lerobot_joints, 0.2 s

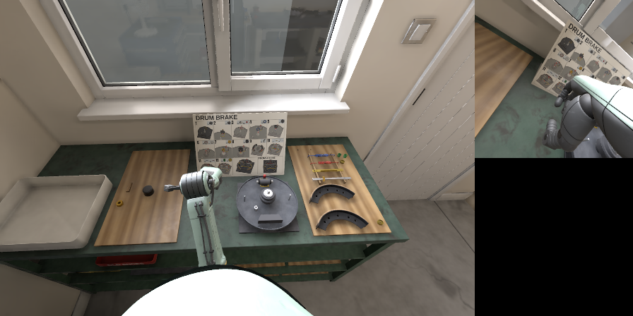R joints -2 7 125 -15 -97 19, 569 -19 114, 1 0 -100, 92 -39 1, 19, tips 22 30 129, 23 84 130, 8 52 89, -13 49 80. Torso joints 625. Base. Head -14 48. Camera 107 -19 804, 65 -17 -74, -25 -97 0
{"j1.pos": -1.7, "j2.pos": 6.9, "j3.pos": 125.4, "j4.pos": -14.6, "j5.pos": -97.0, "j6.pos": 18.7, "grip.pos": 17, "thumb_x.pos": 21.9, "thumb_y.pos": 29.6, "thumb_z.pos": 129.1, "index_x.pos": 22.7, "index_y.pos": 83.5, "index_z.pos": 130.3, "middle_x.pos": 8.2, "middle_y.pos": 52.0, "middle_z.pos": 89.2, "ring_x.pos": -13.2, "ring_y.pos": 48.7, "ring_z.pos": 79.8, "t1.pos": 625.0, "forward.pos": 0.0, "left.pos": 0.0, "turn_left.pos": 0.0, "pan.pos": -14.2, "tilt.pos": 47.8}

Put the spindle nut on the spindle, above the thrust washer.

{"j1.pos": -10.3, "j2.pos": 8.5, "j3.pos": 120.9, "j4.pos": -18.6, "j5.pos": -95.7, "j6.pos": 25.0, "grip.pos": 17, "thumb_x.pos": 21.9, "thumb_y.pos": 29.0, "thumb_z.pos": 129.1, "index_x.pos": 22.6, "index_y.pos": 83.8, "index_z.pos": 130.6, "middle_x.pos": 8.2, "middle_y.pos": 52.3, "middle_z.pos": 88.8, "ring_x.pos": -13.2, "ring_y.pos": 48.7, "ring_z.pos": 79.9, "t1.pos": 625.0, "forward.pos": 0.0, "left.pos": 0.0, "turn_left.pos": 0.0, "pan.pos": -14.2, "tilt.pos": 47.8}
